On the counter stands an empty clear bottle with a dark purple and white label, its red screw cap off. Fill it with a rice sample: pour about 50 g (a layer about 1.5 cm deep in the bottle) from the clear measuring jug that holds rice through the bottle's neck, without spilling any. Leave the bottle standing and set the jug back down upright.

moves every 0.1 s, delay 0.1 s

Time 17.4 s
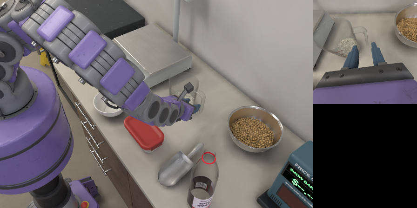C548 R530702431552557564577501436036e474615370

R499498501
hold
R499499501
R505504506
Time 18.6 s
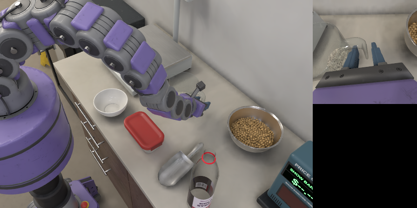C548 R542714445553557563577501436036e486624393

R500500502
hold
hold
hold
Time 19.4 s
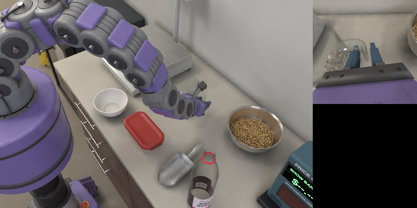C548 R544716446553557563576501436025e487626396

hold
hold
R499497500
R499487500
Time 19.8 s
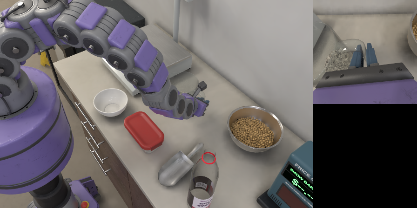C548 R544716446553557563576501436014e487626396

R499474499
R499463499
R498458500
R498461500
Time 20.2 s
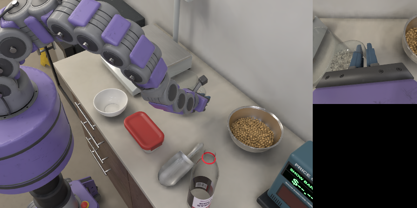C548 R544707446553557562576499436014e485618393

R498471499
R499482500
hold
hold
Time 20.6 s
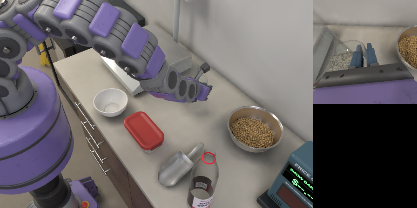C548 R544695446553557563577500436014e483608389

hold
hold
hold
R498485497501501501500
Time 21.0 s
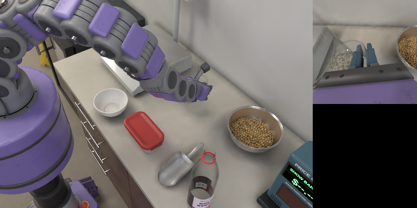C548 R544695446553557563577500436014e483608389

R498471493502502502500
R497458490
R497452488501502501500
R500449483500503500500
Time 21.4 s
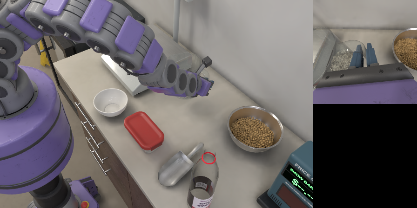C548 R544684444553557562575501434014e481599385

R501449479500503498500
R502453474498503496500
R502455469496503495500
R503456465495503495500e484465489
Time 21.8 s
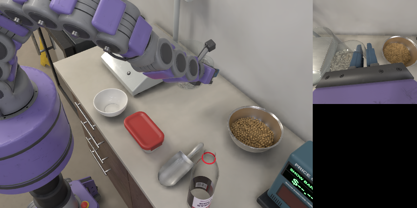C548 R544666436557557560573499432014e474583378

R503458464495504494500e484468489
R504459463494504493500e481472487
R503459461493504492500e480474487
R502460460493504492500e480475488
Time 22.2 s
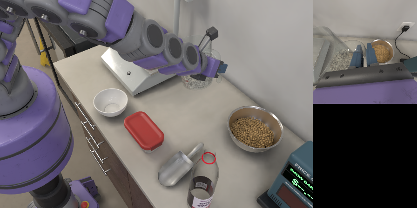C548 R546648421565556551569486429014e464568372

R502460459492504492500e479476488
R501462459491505492500e479480487
R500462459491505491500e479483487
R500461459491504491500e479485486
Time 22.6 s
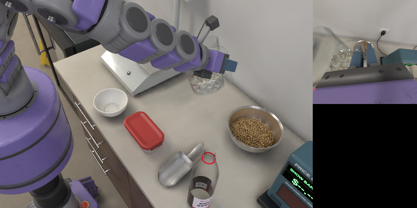C548 R547630401575554538561466428014e454558366

R499464457490505492500e480488486
R499465455490505491500e480491484
R499466455490505491500e480493484
R498469453489506491500e481500481
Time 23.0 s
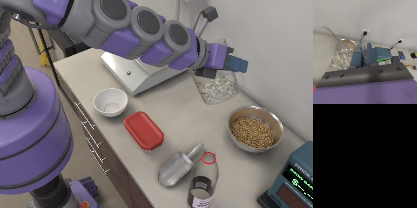C548 R548615382584548525550447432014e444553359

R498473451488506491500e481508477
R498478449488506492500e481515476
R498482446488507492500e484521475
R497491446488507493500e484531475
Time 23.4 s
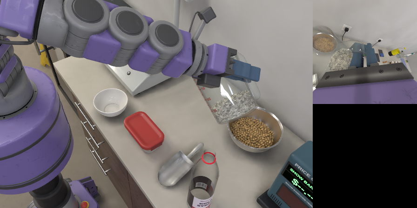C548 R548603360592539509536428440014e435555350

R497499446488506494500e487534477
R497503458490505496500e495523486
R497503477494504497500e498513493
R498503486495503497500e501507496
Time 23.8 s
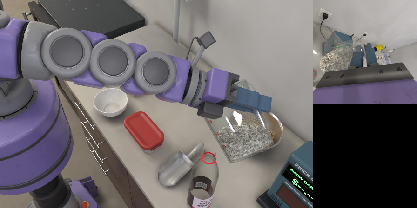C548 R547602338595531495525416451014e429567341

R498503486496502498500e503504496
R497503484495502498500e503505496
R496504482493502497500e503507495
R496506483492502496500e501509493
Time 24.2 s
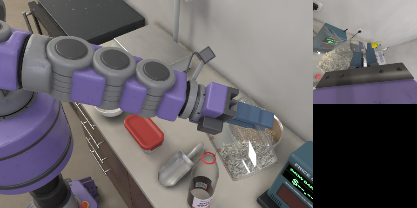C548 R547604331596527488520412456014e429570339

R495508484490503496500e502509494
R494511491489502495500e502512494
R491515502487501495500
R490517512488500495500e509504500
